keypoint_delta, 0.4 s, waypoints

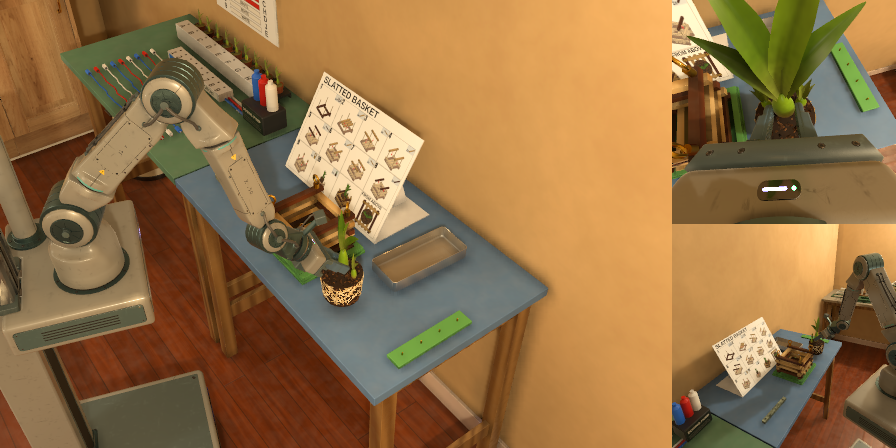R -10 1162 1172, 67 69 29, 41 0 -91, 30. Base. Camera 1298, -1 66 75, 100 2 0

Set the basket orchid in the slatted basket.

R497359551506498485485498541 B500500500
